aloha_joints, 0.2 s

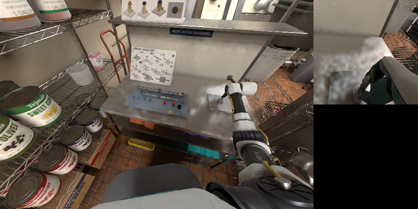R joints 33 39 61 23 -59 45, 568 -591 973, 28 21 -94, 59 -81 0, 4, tips 17 32 122, 16 57 122, 6 45 62, -10 43 56, -22 42 51. Torso joints 425. Base. Camera 69 -14 1525, 65 -8 -75, -13 -99 0
[0.582, 0.673, 1.072, 0.398, -1.031, 0.789, 0.04, 0.017, 0.032, 0.122, 0.016, 0.057, 0.122, 0.006, 0.045, 0.062, -0.010, 0.043, 0.056, -0.022, 0.042, 0.051, 0.425, 0.000, 0.000, 0.000]

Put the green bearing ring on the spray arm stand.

[0.579, 0.642, 0.985, 0.384, -0.947, 0.768, 0.00, 0.017, 0.050, 0.117, 0.019, 0.042, 0.117, 0.006, 0.045, 0.062, -0.010, 0.043, 0.055, -0.021, 0.042, 0.051, 0.424, 0.000, 0.000, 0.000]
